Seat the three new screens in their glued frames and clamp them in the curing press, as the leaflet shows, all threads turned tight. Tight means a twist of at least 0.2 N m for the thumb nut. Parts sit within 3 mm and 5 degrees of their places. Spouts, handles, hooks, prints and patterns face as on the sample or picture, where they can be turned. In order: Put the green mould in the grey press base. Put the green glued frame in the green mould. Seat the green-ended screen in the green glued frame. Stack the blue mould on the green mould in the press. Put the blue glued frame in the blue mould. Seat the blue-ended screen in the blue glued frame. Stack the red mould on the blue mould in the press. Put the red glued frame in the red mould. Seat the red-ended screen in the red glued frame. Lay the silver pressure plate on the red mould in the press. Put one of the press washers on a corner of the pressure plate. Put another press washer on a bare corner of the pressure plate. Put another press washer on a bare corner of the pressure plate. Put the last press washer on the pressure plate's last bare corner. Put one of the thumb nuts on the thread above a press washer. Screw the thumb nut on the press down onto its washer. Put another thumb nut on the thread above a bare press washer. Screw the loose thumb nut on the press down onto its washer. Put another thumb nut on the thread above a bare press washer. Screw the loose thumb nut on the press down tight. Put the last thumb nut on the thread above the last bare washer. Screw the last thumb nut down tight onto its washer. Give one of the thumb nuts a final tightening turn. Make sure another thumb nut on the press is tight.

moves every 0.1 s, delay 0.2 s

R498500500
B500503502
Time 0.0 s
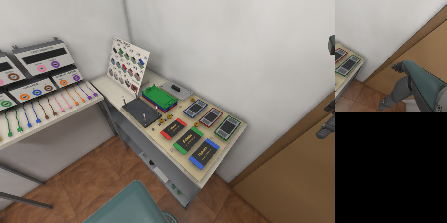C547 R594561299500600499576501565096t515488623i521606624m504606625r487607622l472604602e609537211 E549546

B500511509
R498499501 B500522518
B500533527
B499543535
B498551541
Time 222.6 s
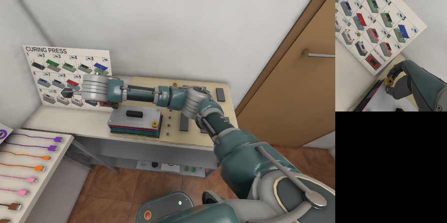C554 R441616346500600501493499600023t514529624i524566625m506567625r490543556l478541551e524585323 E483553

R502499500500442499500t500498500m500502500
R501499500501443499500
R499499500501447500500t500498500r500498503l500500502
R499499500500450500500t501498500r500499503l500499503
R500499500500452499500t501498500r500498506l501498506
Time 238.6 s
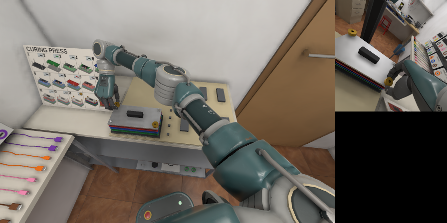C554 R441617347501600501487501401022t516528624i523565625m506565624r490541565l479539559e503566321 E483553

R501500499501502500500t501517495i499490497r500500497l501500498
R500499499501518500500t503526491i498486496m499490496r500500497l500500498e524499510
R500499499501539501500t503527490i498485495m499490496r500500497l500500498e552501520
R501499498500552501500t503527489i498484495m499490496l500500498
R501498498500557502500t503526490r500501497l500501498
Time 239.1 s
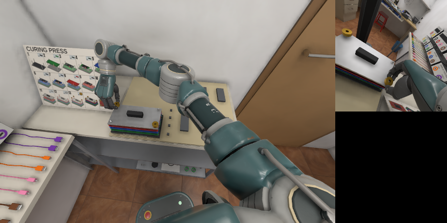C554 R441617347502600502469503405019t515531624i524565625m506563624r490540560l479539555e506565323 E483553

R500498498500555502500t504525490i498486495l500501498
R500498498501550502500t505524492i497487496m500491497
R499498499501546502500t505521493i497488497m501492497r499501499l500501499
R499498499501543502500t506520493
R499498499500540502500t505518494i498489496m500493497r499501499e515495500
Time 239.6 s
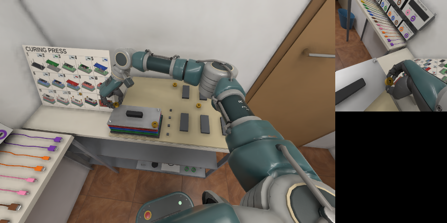C554 R441617347501600501404502473018t513531624i524564625m505563624r491541557l479541552e537567328 E483553

R499499498500540501500t505517495i498490497m500494498r500501499e509513497
R499499498500543501500t504516495r500502499e499533494
R499498499501546501500t505515495e488544491
R499498499501550501500e476535492
R498498499500555501500
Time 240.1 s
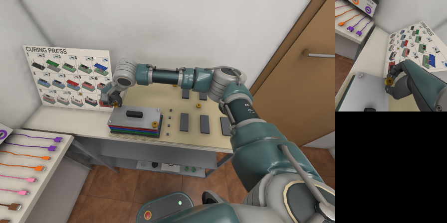C554 R441617347500600501412500548019t514530624i524564626m506564625r490543556l478541551e545571327 E483553

R498498499500559500500t502508498i499495499m500497499
R498498499500560500500t499500500i500501500m500501500e447506493
R498498499501534500500t499500500e470492499
R499499500501487499500t500499500i500502500m500502500
R502499501500454498500t501499500i500503500m500501500
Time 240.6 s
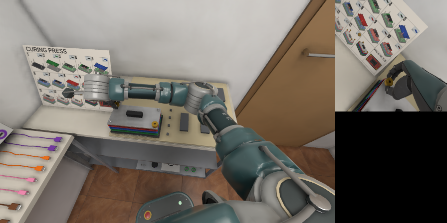C554 R440616346499600502494498600022t513528624i524565626m506566625r490543556l478541551e525581324 E483553

R502500500500442498500t501498500i500504500m500502500
R501500500501443499500t500497500i500504500m500503500
R500499500501448499500r500499501l500500501
R499499500500452499500t500499500r500498503
R499500500500453499500t501500500r500496505l501498505
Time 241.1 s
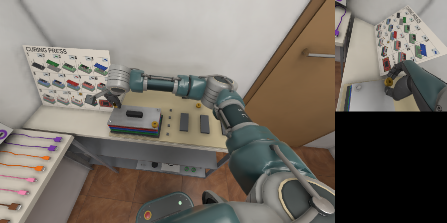C554 R441616347501600502416500553030t514525624i524570626m507569625r490543556l478541551e543577326 E483553

R499500500500454499500i500499500r500498506l500499503
R499499500499454499500l501497504
R499499499499453499500l501498503
R499500499500450499500t500503500i500496500m500497500r500500504l501499504
R498500498500446499500t500505500i500494500m500495500l500501503
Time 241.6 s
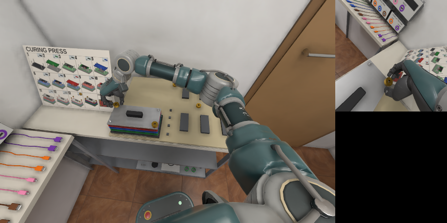C554 R440616347501600501402502479030t515524624i524569626m507569625r490540563l479539556e540576327 E483553

R498500498500443499500t500505500i500493500
R499501498500444499500t500505500i500499499m500495500
R500501497500447498500t500505498i499495498m500498499e431469484
R500499497500464498500t501515495i498490497m499494497r500500497l500500498
R500497499500485499500t502525491i498487496m499491496l501500497
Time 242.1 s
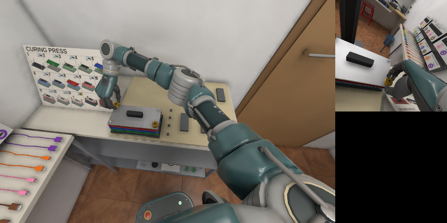C554 R440617347501600501466501406022t515528625i524565626m506563625r490540566l479539560e513571324 E483553

Rt502527490i498486496m499491496r500500497
R500499498501500500500r500500497l501501497
Rt502525491m500492497r500500497
Rt501523492i498487496m500493497r500500497l500500498
R500499498501502500500t501521493i498488496m501494498r500500497l500500498
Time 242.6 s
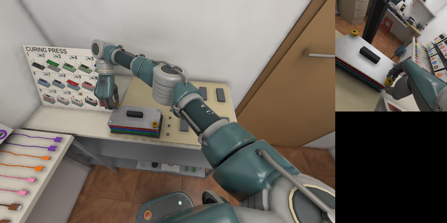C554 R440617347501600501488501401018t516530624i524564626m505562624r490540562l479540556e501565320 E483553

R500499499501518500500t501520494i498489497m500495498l500500498e523501510
R501499499501539501500t501518494i498490497r500501497l500501498
R502499499501552502500t501517494m500496498l500501498e568512519
R501499499500557502500t502516495i498491497
R500499499500547502500r500501499l500501499
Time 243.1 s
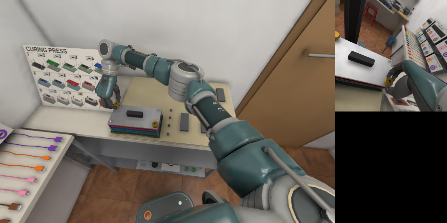C554 R440616347501600502451503413019t514530624i525564626m506562624r490540558l479540553e512566325 E483553

R500499498500530502500t504517495m500494498l500501499e530500503
R499499498500519501500t504518495i498490497r499501499
R499498499500516500500t505519494m500493498r499501499
R500498499500515500500r500502499
R500499499501515500500t505519494
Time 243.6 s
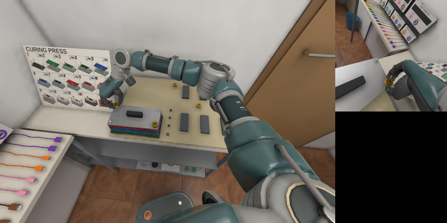C554 R440617347500600501408501460019t513529624i524563625m506563624r490542556l478542551e536568328 E483553

R500499499501515501500
R500499499500516501500t505517495i498491497m500495498
R500499499500524500500e511489501
R500499498500533500500t505516495e511489501
R499499498500538501500e507504499
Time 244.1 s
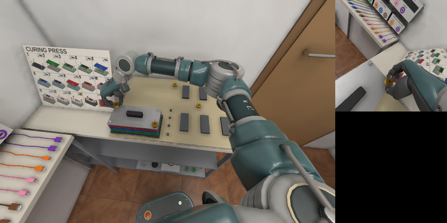C554 R440617347500600501401500490019t514530624i524563625m506563625r490543556l478542551e542567328 E483553

R499499498500536501500e503512498
R499498499500532501500t505517495
R499499499500530500500
R499499498500530500500
R499499498500530500500
